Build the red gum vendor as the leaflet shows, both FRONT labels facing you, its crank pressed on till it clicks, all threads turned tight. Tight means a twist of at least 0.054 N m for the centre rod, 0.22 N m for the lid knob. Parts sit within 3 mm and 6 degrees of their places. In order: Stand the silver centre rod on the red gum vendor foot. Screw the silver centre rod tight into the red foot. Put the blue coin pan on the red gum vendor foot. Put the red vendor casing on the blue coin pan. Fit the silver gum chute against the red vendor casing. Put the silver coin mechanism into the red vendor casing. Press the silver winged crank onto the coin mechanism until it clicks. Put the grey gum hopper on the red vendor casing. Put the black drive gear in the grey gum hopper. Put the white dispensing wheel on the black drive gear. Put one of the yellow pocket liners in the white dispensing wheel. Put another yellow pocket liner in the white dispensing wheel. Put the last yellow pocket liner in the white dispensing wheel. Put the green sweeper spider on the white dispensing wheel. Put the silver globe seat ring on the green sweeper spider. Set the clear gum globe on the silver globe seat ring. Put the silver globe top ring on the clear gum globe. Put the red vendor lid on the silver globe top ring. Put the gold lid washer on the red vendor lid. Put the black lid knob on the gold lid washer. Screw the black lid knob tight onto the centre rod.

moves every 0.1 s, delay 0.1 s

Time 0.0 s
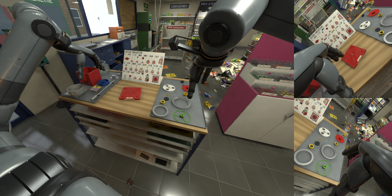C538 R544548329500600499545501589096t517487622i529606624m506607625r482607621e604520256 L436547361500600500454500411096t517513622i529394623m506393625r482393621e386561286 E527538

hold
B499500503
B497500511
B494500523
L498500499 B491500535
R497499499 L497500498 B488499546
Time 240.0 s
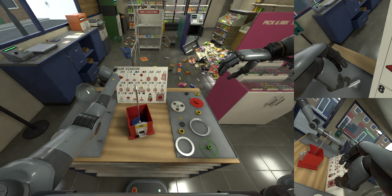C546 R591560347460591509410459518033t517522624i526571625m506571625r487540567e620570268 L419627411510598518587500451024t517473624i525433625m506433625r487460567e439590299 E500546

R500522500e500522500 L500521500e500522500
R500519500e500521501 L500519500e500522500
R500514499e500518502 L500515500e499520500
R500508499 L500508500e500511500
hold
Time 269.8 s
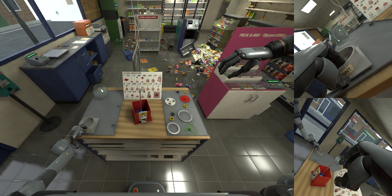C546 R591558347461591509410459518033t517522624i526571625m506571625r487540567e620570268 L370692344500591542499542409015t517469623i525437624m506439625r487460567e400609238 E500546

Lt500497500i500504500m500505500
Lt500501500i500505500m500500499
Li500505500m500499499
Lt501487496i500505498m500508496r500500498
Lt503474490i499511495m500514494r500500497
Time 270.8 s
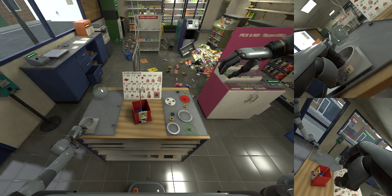C546 R591558347460591509410459518033t517522624i526571625m506571625r487540567e620570268 L370692344500591542499542409000t517460621i524444623m506445624r487460563e399609238 E500546

Lm500516491r500500497
hold
L499497501r500499497
L499493501
L500485501t503476489i499513495m500515492
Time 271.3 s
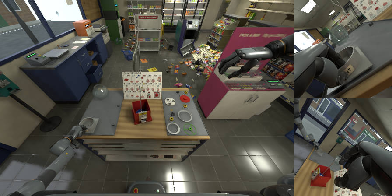C546 R591558347460591509410459518033t517522624i526571625m506571625r487540567e620570268 L370692344500591542499542409000t517460622i524444624m506445624r487460559e399609238 E500546

L501479500t504473487i499514494m500516491r500499499
L501478499
L500481499i499515493m500517490r500499499
L500489500t504474487i499516493
L500496500
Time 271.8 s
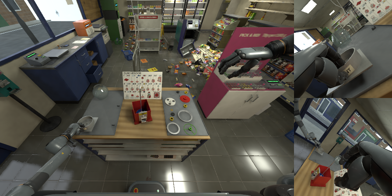C546 R591558347461591509410459518033t517522624i526571625m506571625r487540567e620570268 L370683344500591541499541409000t517459621i524444624m506444625r487458557e395605232 E500546

L500499500
hold
L501498500
L504495500502499500500
L508491501
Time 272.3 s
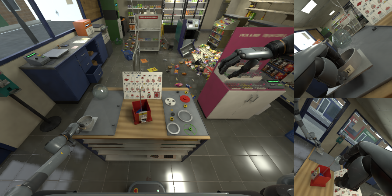C546 R591558347461591509410460518033t517522624i526571625m506571625r487540567e620570268 L371683344500591541499541409000t517459621i524444624m506445624r486458556e395604231 E500546

L515484503501499500500
L522477506501498500500
L529471508502497500500
L533467509502497501500
L536464509502497501500
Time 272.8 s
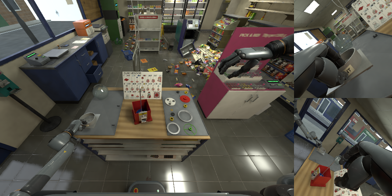C546 R591558347461591509410460518033t517522624i526571625m506571625r487540567e620570268 L380673347499590543503543410000t517459621i524444624m506445624r486458556e397605225 E500546

L537464509502497500500
L537464510503497500500e507505496
L537464511503497501500e506505500
L537464510502497500500e508507503
L537463510502498500500e509508506
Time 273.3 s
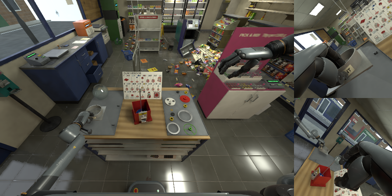C546 R591558347461591509410459518033t517522624i526571625m506571625r487540567e620570268 L400654352495589545508545411000t517459621i524444624m506445625r486458556e400608221 E500546

L537463510502498501500e510509510
L537464510502497501500
L536464510502497500500
L537463510502497500500
L537464510502497500500
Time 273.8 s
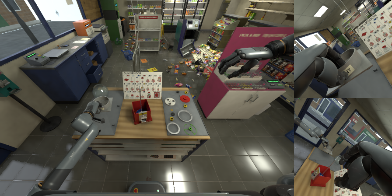C546 R591558347461591509410460518033t517522624i526571625m506571625r487540567e620570268 L420634358492588546513547413000t517459621i524444624m506445625r486458556e406613228 E500546

L537464510502497501500i499515493m500518489r500499500e512508528
L537464509502497501500e513506531
L537463509502497500500
L537463510502497500500
L537464510502497501500
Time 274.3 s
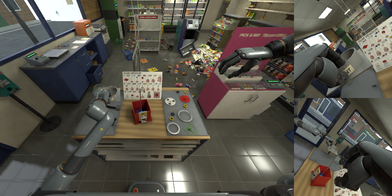C546 R591558347461591509410460518033t517522624i526571625m506571625r487540567e620570268 L440615363489587548518549415000t517459621i524444624m506445624r486457556e414617243 E500546

L538466509502497501500
L537469508e522496537
L538475507501499500500e522495534
L539482506502499500500e524495529
L541490505e525495523
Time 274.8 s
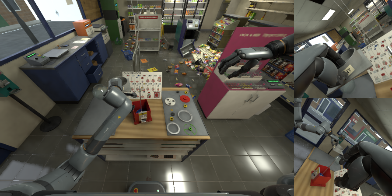C546 R591558347461591509410460518033t517522624i526571625m506571625r487540567e620570268 L460598368486586548521550416000t517459621i524444624m506445624r486457556e426617263 E500546

L542495504e525495519
L541499503e520492519
L540500503e511488522
L535500503501500500500e505486523
L527500502e504487520
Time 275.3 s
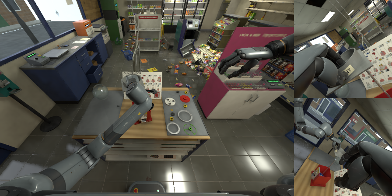C546 R591558347461591509410459518033t517522624i526571625m506571625r487540567e619570268 L483596371485586549522551417000t517459621i524444624m506445624r486457556e437613275 E500546

L518499501e505492513
L511499500e505496506
L505498499
hold
hold
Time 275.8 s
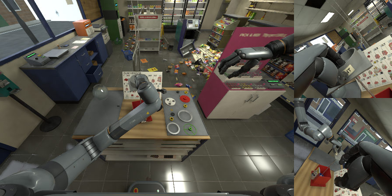C546 R591558347461591509410459518033t517522624i526571625m506571625r487540567e620570268 L493597372485586549522551417000t517459621i524444624m506445624r486457556e440609281 E500546

hold
L499500499
L500502499
L500505498
L500507498
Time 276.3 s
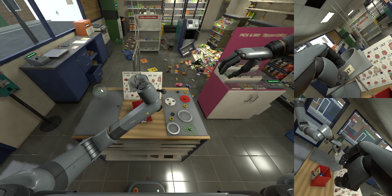C546 R591558347461591509410459518033t517522624i526571625m506571625r487540567e620570268 L493597372486586549522551417000t517459621i524444624m506445624r486457556e440610281 E500546

L499509498502500501500
L499509498
L500509498t504475487m500519488
L500508498
L500505499
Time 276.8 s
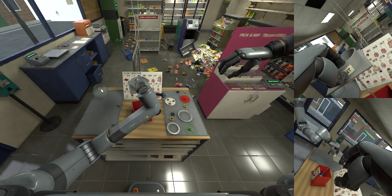C546 R591558347460591509410459518033t517522624i526571625m506571625r487540567e620570268 L493602372485586550522552417000t517459621i524444624m506445624r486457556e438611279 E500546

L500504500
hold
hold
L499500500
hold
L499499500
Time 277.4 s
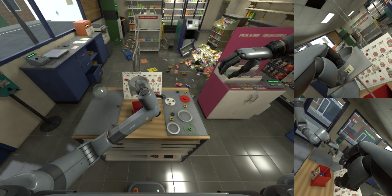C546 R591558347460591509410459518033t517522624i526571625m506571625r487540567e620570268 L493604372485585550522552418000t517460621i524444623m506446624r486457556e438612278 E500546

L499496500
L499493500
L500491500
L500490500
hold
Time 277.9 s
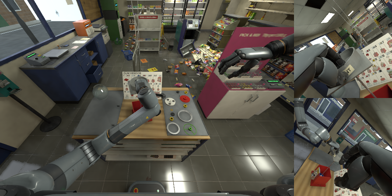C546 R591558347460591509410459518033t517522624i526571625m506571625r487540567e620570268 L493602371485586550522552417000t517460621i524444624m506445624r486457556e438611278 E500546

hold
hold
hold
L500500499500500500500
L500501499499501500500
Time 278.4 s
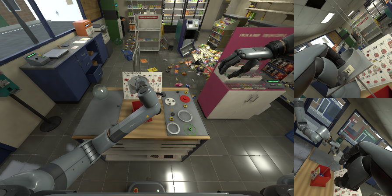C546 R591558347460591509410459518033t517522624i526571625m506571625r487540567e620570268 L493601372485586550522552417000t517460621i524444624m506445624r486457556e439611279 E500546

L500503499499502500500
L500504500
L500503499
L500502499
hold
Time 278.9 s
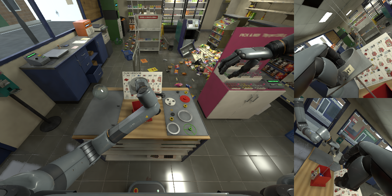C546 R591558347461591509410459518033t517522624i526571625m506571625r487540567e620570268 L493603372486587548521550416000t517460621i524444624m506445624r486457556e439611278 E500546

hold
hold
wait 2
L500498498
hold
L500498499
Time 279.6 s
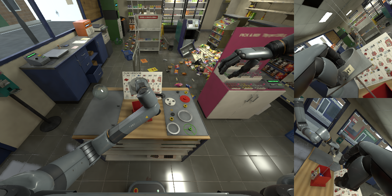C546 R591558347461591509410459518033t517522624i526571625m506571625r487540567e620570268 L493604372486587548521550416000t517460621i524444624m506445624r486457556e438612278 E500546

hold
hold
L500501499
L500504499500501500500
L500506499
L500505499
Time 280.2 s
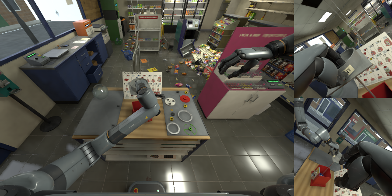C546 R591558347460591509410459518033t517522624i526571625m506571625r487540567e620570268 L493605372487587548520549415000t517460621i524444624m506445624r486457556e438612278 E500546

L500503499t503475488i499514494
hold
hold
hold
L500503499
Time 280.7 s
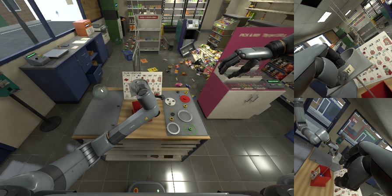C546 R591558347460591509410459518033t517522624i526571625m506571625r487540567e620570268 L493607372487587548520549415000t517460621i524444624m506445624r486457556e438612277 E500546

L499507499502501501500
L499506499e494500499
hold
hold
hold
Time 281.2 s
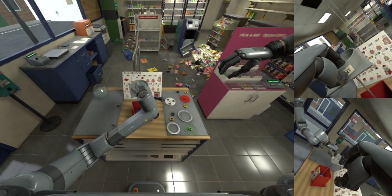C546 R591558347461591509410459518033t517522624i526571625m506571625r487540567e620570268 L493609372487586548519550416000t517460621i524444624m506445624r486457556e436612276 E500546

hold
R500502499 L500501499
R500508499e500508500 L500507499e500508501
R500514499e500515500 L500513499e500515501
R500519500e500520500 L500518500e500519501
R500523500e500522499 L500521500e500521499
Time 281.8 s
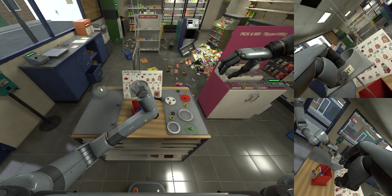C546 R591559347461591509410459518033t517522624i526571625m506571625r487540567e620569268 L493609372487586548519550416000t517460621i524444624m506445624r486457556e436611276 E500546

R500526499e500524498 L500525499e500522498
R500522499e500522499 L500521499e500520499
R499520499e500520500 L500519499e500520500
R499519499e500520500 L499518499e500520501
R500520499e500521500 L499519499e500521500
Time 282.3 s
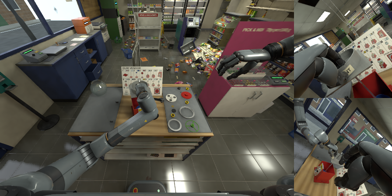C546 R591560347460591509410459518033t517522624i526571625m506571625r487540567e620569267 L493611372487586549519550416000t517460621i524444624m506445624r486457556e436612276 E500546

R500520499e500521500 L500520499e500521500
R500520499e500521500 L500520499e500520501
R500520499e500521500 L500519499e500520501
R500520499e500520500 L500518499e500520501
R499519499e500520500 L500518499e500520501
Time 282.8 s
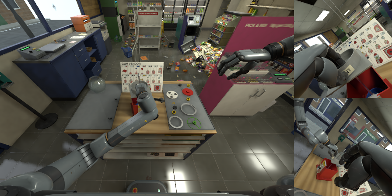C546 R591560347460591509410459518033t517522624i526571625m506571625r487540567e620569267 L493611372487586548519550416000t517460621i524444624m506445624r486457556e436612276 E500546

R499519500e500520500 L500518499e500520500
R500519500e500520500 L500518499e500520500
R500520499e500520500 L500518499e500520500
R500519499e500520500 L500518499e500520501
R500517499e500519501 L500516499e500520501
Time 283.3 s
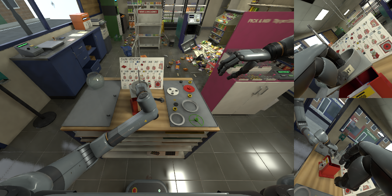C546 R591560347461591509410459518033t517522624i526571625m506571625r487540567e620569267 L493611372487586548519550416000t517460621i524444624m506445624r486457556e436612276 E500546

R500513499e500517502 L500512499e501518502
R500507499e500510501 L500506499e501511502
hold
hold
hold
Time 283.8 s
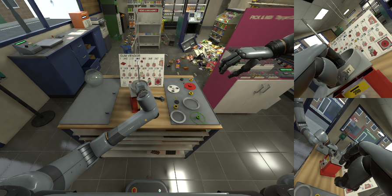C546 R591558347460591509410459518033t517522624i526571625m506571625r487540567e620570268 L493609372487586548519550416000t517460621i524444624m506445624r486457556e436612276 E500546

hold
hold
L499503500503500502500
L499506499504501505500
L499506499503501504500
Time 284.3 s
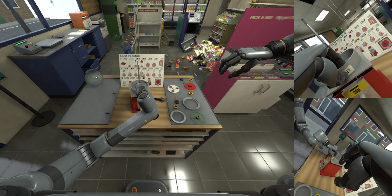C546 R591558347460591509410459518033t517522624i526571625m506571625r487540567e620570268 L493610372485585550518552417000t517460621i524444624m506445624r486457556e436612276 E500546

L500504500m500519488
hold
L501500501
L502500501
L502499501
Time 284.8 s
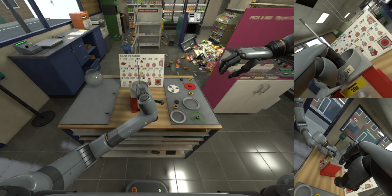C546 R591558347460591509410459518033t517522624i526571625m506571625r487540567e620570268 L493612372483584551516554417000t517460621i524444624m506446624r486457556e435613276 E500546

L501500500502500498500
L499501500502500497500
L499500499502500497500
L500499497501500498500
L501499497499500499500
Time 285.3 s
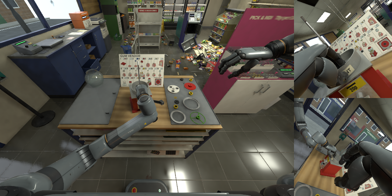C546 R591558347461591509410459518033t517522624i526571625m506571625r487540567e620570268 L493612372487584553518554418000t517460621i524444624m506446624r486457556e435613275 E500546

L502499498
L501499498498500500500
L500499498498500500500
L499499498498500500500
L497499497
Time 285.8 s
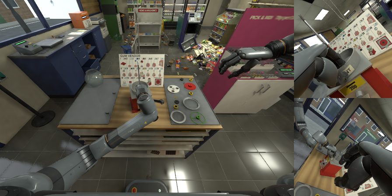C546 R591558347461591509410459518033t517522624i526571625m506571625r487540567e620570268 L493613371487586549519551416000t517460621i524444624m506446624r486457556e436613274 E500546

L496499497t502476489m500519487
L497499497500500499500
L499499498
L501499499
L503499499
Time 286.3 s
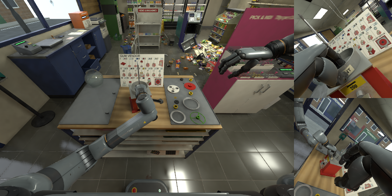C546 R591558347460591509410459518033t517522624i526571625m506571625r487540567e620570268 L492613371488587548519550415000t517460621i524444624m506446624r486457556e435614274 E500546

L504499499
L502500499
L500500499
L499500500501500501500
L498501500
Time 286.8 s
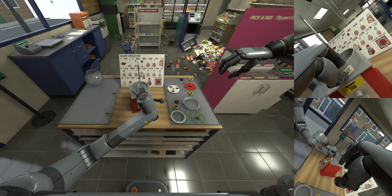C546 R591558347461591509410459518033t517522624i526571625m506571625r487540567e620570268 L493613371488587548519550415000t517460621i524444624m506446624r486457556e436613275 E500546

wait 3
L499501500t501487495i499508497m500510494
Lt500501500i500501500m500501500
Li500499500m500499500
Lt500502500i500499500m500499500
L499501501500500500500t500502500i500498499m500499499
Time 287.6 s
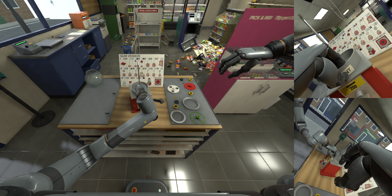C546 R591558347460591509410459518033t517522624i526571625m506571625r487540567e620570268 L493613372488586549519550416002t517461622i524442624m506444625r486457556e436613275 E500546

Lt500503500i500498499m500498499
Lt499509501i501492500m500490500r500502504
L500500500t499511502i501493501r500503506
Lt499513502r500503506
Lt500513502r500501506
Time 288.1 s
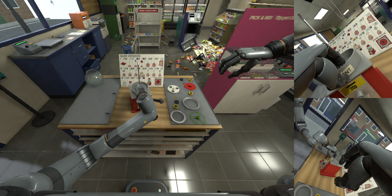C546 R591558347460591509410459518033t517522624i526571625m506571625r487540567e620570268 L493613372488586549519550416014t517466622i525435624m506436624r487459560e436613275 E500546

L500500499t500514502r500500505
L501497498t500514502
L501491497t499513502
L502482495t500501501e501497505
L503476489t500494500e502497505
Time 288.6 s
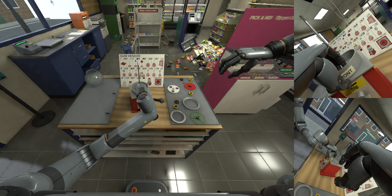C546 R591558347460591509410459518033t517522624i526571625m506571625r487540567e620570268 L493611371488586549519550416031t517480624i525434624m506433624r487460566e436613275 E500546

L506476480t500492499e504500501
L508478472e506502498
L510483466t500497500e506504495
L509488469
L506492478
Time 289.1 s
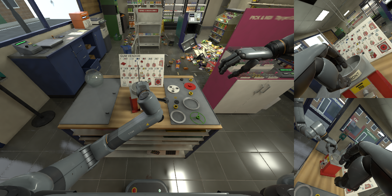C546 R591558347460591509410459518033t517522624i526571625m506571625r487540567e620570268 L496599359488586549519550416024t517474623i525434624m506433624r487460566e438614275 E500546

L503496488
hold
hold
hold
hold
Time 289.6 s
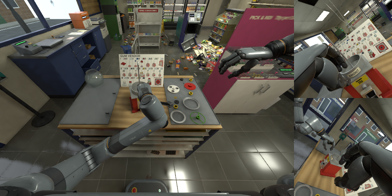C546 R591558347460591509410459518033t517522624i526571625m506571625r487540567e620570268 L498597353488586549519550416023t517473624i525434624m506433624r487460566e440615274 E500546

hold
hold
L500501500
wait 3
Rt500499500i500502500m500500499
Rt500492501i501510502m500492495
Rt500480501i502522501m500478479
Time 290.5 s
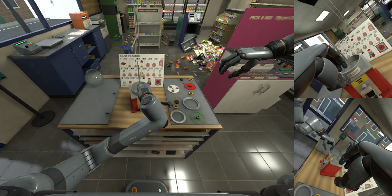C546 R591558347460591509410459518033t517522624i526572625m506571625r487540567e620570268 L498597353488586549519550416023t517473624i525434624m506433624r487460566e440615274 E500546

Rt500472499i502528499m500474460
Rt500473497i502523497m500482461
Ri501513497
Rm500500488
hold
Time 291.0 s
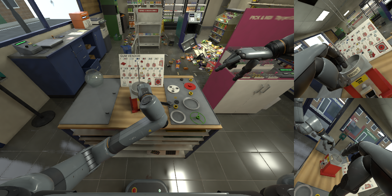C546 R591558347460591509410459518067t517490623i529603624m506543581r487540567e620570268 L498597353488586549519550416023t517473624i525434624m506433624r487460566e440615274 E500546

Ri500501500
hold
hold
hold
hold
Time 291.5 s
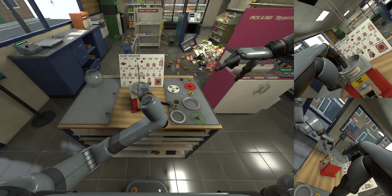C546 R591558347460591509410459518071t517488622i529605624m506544575r487540567e620570268 L498597353488586549519550416023t517473624i525434624m506433624r487460566e440615274 E500546

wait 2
R498504499499502500500 L497498500500502500500
R496510499498504499500t500508502i500498501 L492496500500504500500
R493519498496506499500t500514501i499492501 L485494499500507500500
R490527497494509499500t500516498i499489501 L479492499499510500500
R487534497492512498500t500512495i499488500 L471489499499514500500
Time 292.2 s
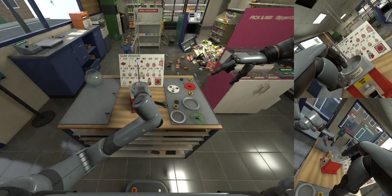C546 R589565347462592508412461526058t517498624i528600625m506544575r487540567e620572265 L494595352492587549511550414023t517473624i525434624m506433624r487460566e435615272 E500546

R485539497491514498500t500511488i499488494 L466486498499516500500
R484542496491515498500t500510488i499488489 L465485497499517501500e459493484
R484543496491515498500t500504493i499489485 L465485498499517501500
R484544496490516498500t500503495i500497493 L465485499499517500500
R485544496490516497500t500500499i500499498 L465486499498517500500
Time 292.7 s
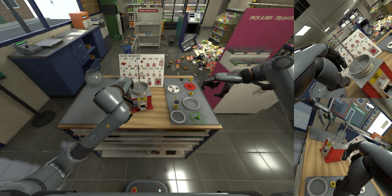C546 R581587345467594501422472556032t517513611i527579612m506544575r487540567e621581252 L476587352506588548483548414023t517473624i525434624m506433624r487460566e415612264 E500546

R485545496490515497500t501505498i500498501m500500498r500501499e501505481 L465485498498518500500
R484543497491515498500t500501499i500498497m500500499r500501500e501503484 L466485498499518500500
R484543497491515498500t500502500i500498500r500500499 L467486499499517500500
R485544496491515497500t500504500i500496499m500500498r500500497 L466486499498517500500
R486543497491515497500t500499499i500500498m500500501r500499500 L465486499498518500500
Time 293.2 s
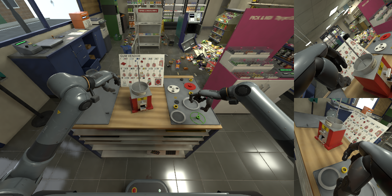C546 R572612342470595491441489580029t517516609i527578611m506544574r487540566e621584243 L458579351520589541455546423023t517473624i525434624m506433624r487460566e398604255 E500546

R486541497491515498500m500500501r500500501 L465485499499518500500
R487536497492513498500 L465485499499518500500e490487505
R489530498494511498500i500501500 L466485499498518501500e493488511
R493521499496508499500 L467486499498518501500
R496513499498505499500 L467486499498518500500
